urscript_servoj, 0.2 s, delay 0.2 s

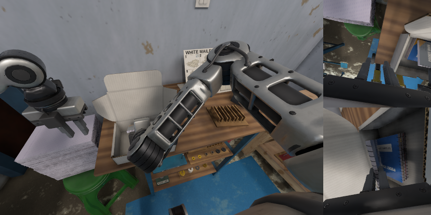R joints 97 9 -117 128 -144 97 39, 397 -20 935, 79 -2 -61, -61 1 -79, 10. L joints 98 51 -91 116 97 -92 64, 391 188 993, 0 0 -100, -2 -100 0, 33. Torso joints 407. Base. Head -15 42. Camera 121 -21 1287, 72 -19 -67, -26 -97 0
servoj([1.6900, 0.1573, -2.0482, 2.2389, -2.5202, 1.6911, 0.6746]) # right
rq_move(233) # right
servoj([1.7100, 0.8858, -1.5945, 2.0188, 1.6893, -1.6115, 1.1158]) # left
rq_move(179) # left
set_torso([0.407])
set_base([0.000, 0.000, 0.0000])
set_head([-0.2605, 0.7329])

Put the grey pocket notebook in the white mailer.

servoj([1.6822, 0.1521, -2.0673, 2.2260, -2.5469, 1.6913, 0.6796]) # right
rq_move(206) # right
